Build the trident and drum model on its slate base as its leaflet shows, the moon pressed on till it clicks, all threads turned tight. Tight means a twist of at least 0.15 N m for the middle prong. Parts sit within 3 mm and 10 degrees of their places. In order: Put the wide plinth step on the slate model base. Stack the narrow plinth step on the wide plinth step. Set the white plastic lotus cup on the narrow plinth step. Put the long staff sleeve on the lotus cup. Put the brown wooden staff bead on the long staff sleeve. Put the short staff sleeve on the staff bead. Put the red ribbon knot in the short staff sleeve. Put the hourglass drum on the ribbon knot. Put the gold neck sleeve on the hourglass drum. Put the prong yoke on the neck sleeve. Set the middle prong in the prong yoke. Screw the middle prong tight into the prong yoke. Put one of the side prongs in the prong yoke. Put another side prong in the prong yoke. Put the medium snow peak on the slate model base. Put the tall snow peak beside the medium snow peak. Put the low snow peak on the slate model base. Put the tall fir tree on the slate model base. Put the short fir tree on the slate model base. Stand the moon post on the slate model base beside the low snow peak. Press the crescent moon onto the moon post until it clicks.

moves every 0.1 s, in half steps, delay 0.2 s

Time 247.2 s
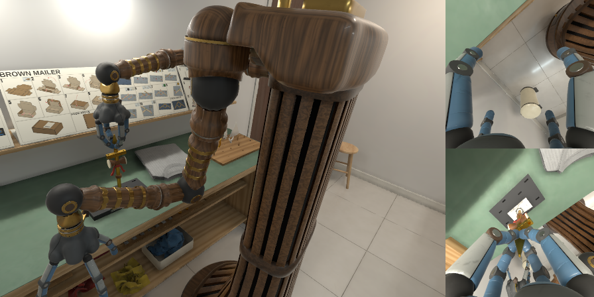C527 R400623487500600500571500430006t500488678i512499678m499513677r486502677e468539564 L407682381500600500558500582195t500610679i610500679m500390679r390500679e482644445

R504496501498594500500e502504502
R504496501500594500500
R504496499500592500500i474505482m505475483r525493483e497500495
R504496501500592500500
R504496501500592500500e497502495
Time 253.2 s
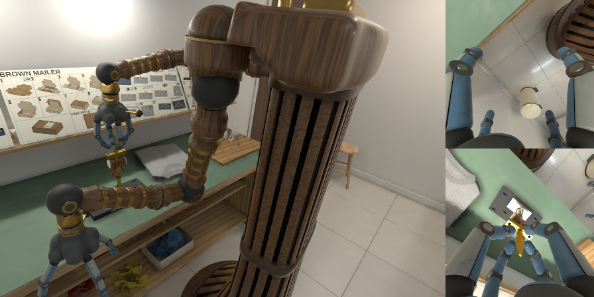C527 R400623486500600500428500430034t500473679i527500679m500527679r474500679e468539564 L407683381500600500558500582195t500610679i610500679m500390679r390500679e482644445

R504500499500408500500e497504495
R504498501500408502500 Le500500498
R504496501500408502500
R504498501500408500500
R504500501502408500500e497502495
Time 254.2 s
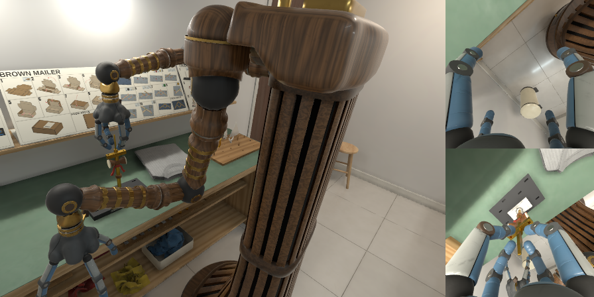C527 R400623486500600500583500444034t500473679i527500679m500527679r474500679e468538564 L407682381500600500558500582195t500610679i610500679m500390679r390500679e482643446

hold
R504498501
Rt500502500i498500500m500498500r503500500
Rt500505500i495500500m500495500r506500500
hold
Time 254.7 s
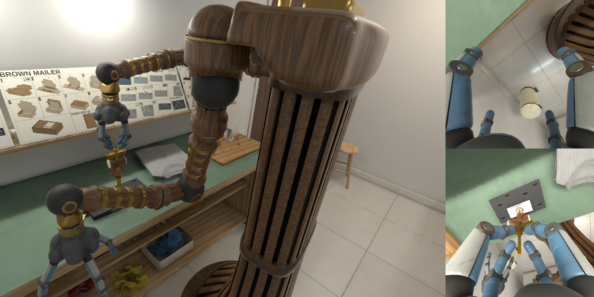C527 R400623486500600500594500465034t500473679i527500679m500527679r474500679e468539564 L407683381500600500558500582195t500610679i610500679m500390679r390500679e482643446

Rt500505500i495500500m500495500r506500499
Rt500505500i495500500m500495500r506500499
Rt500505500i495500500m500495500r505500500
Rt500505500i495500500m500495500r505500500
Rt500501500i495500500m500495500r502500500
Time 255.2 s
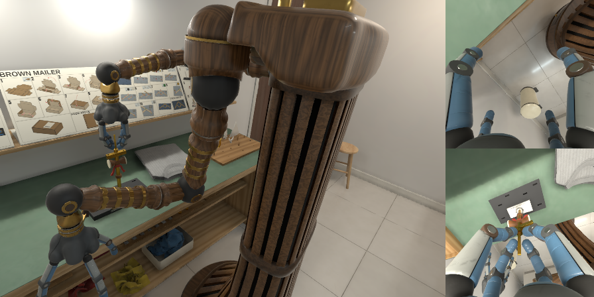C527 R400623486500600500593500464021t500480679i521500679m500521679r481500679e468540564 L407683381500600500558500582195t500610679i610500679m500390679r390500679e482643446

Rt500499500i494500500m500494500r500500499
Ri494500499m500499499
Rt500509496i490500494m500490494r512500494
Rt500516492i483500489m500482488r521500489
Rt500516491i482499488m499481488r522500487
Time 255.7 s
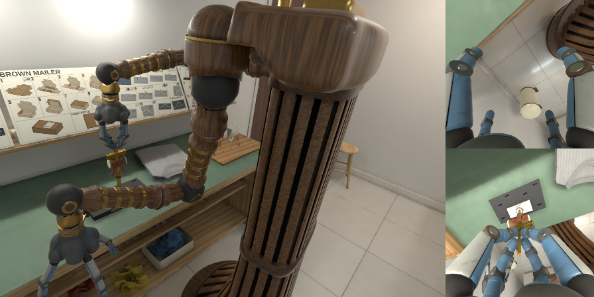C527 R400623486500600500593500464014t500482679i515500680m500515680r483500679e468540564 L407682381500600500558500582195t500610679i610500679m500390679r390500679e482643446

Rt500515491i481498487m498480487r520502488
Rt500513492i482497488m497482489r517503490
hold
Rt500514492i481496488m497481488r518504489
R504496501500506500500t500517490i477496484m497477485r522504486
R504496501500534500500t500518489i475496482m497474483r525504484e497494495
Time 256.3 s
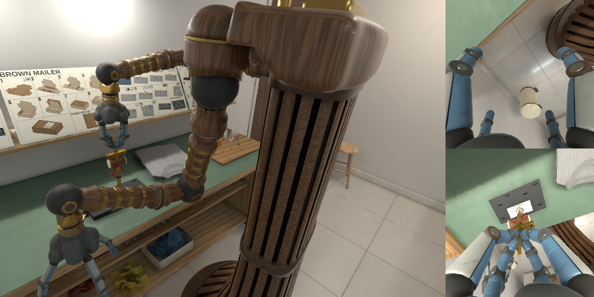C527 R400624486500600500593500464008t500486678i513501678m501513678r488498677e468540564 L407683381500600500558500582195t500610679i610500679m500390679r390500679e482643446

R504496501500564500500t500518488
R504496501500582500500i475495482r524505484
R504496501500590500500e497500495
R504496501500592500500
R504496501500592500500e497500495
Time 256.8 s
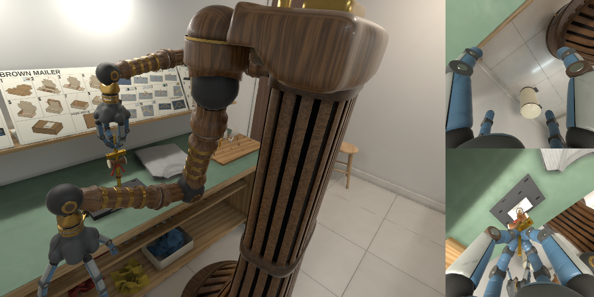C527 R400624486500600500571500430007t500486678i512501678m501513677r488498677e468540564 L407682381500600500558500582195t500610679i610500679m500390679r390500679e482643446

R504496501500592500500
R504496501500592500500i475494482m496475483r524506484e497500495
R504496501500594500500 Le500494500
R504496501500594500500
R504496501500592500500
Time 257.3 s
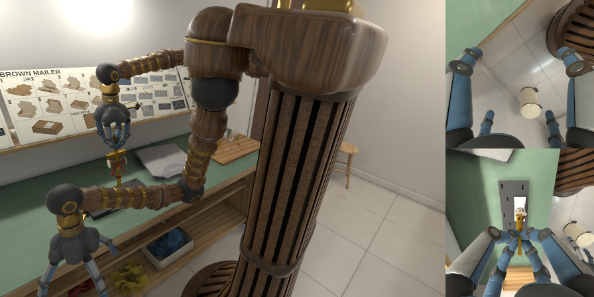C527 R400624486500600500492500400007t500486678i512501678m501513677r488498677e468539564 L407683381500600500558500582195t500610679i610500679m500390679r390500679e482644445

R504496501498592500500i475493482m495475483r524507484e500504500
R504496501498592500500
R504496501500592500500e497502495
R504496501500594500500i475492482r524508484
R504496501500594500500e497500495
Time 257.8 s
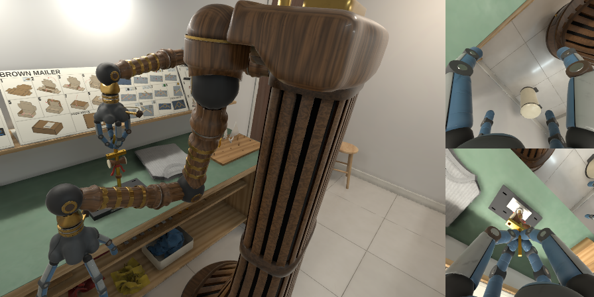C527 R400624486500600500418500443007t500486678i512501678m501513677r488499677e468539564 L407683381500600500558500582195t500610679i610500679m500390679r390500679e483643446

R504496501500592500500
R504496501500592500500e497502495
R504496501498592500500i474491482m494475483 Le500498498
R504496501498592500500
R504496501500594500500
